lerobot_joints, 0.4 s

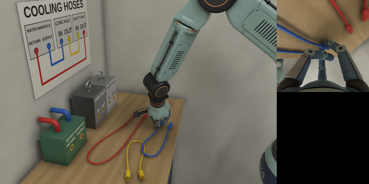R joints 19 40 109 -56 29 128, 406 -273 23, -6 -45 -89, -11 -88 45, 17, tips 0 23 116, 14 3 149, -13 3 149. Torso joints 280. Base. Camera 401 604 565, 10 -90 -41, -99 -11 0
{"j1.pos": 19.4, "j2.pos": 40.5, "j3.pos": 109.0, "j4.pos": -55.5, "j5.pos": 29.4, "j6.pos": 128.4, "grip.pos": 12, "thumb_x.pos": 0.0, "thumb_y.pos": 22.7, "thumb_z.pos": 116.2, "index_x.pos": 13.5, "index_y.pos": 3.5, "index_z.pos": 149.5, "middle_x.pos": -13.1, "middle_y.pos": 2.9, "middle_z.pos": 149.2, "t1.pos": 279.9, "forward.pos": 0.0, "left.pos": 0.0, "turn_left.pos": 0.0}

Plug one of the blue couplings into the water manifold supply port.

{"j1.pos": 17.8, "j2.pos": 36.1, "j3.pos": 108.9, "j4.pos": -51.9, "j5.pos": 27.2, "j6.pos": 112.8, "grip.pos": 2, "thumb_x.pos": 0.0, "thumb_y.pos": 23.0, "thumb_z.pos": 115.9, "index_x.pos": -0.4, "index_y.pos": 0.6, "index_z.pos": 143.7, "middle_x.pos": 0.4, "middle_y.pos": 0.4, "middle_z.pos": 143.2, "t1.pos": 280.0, "forward.pos": 0.0, "left.pos": 0.0, "turn_left.pos": 0.0}
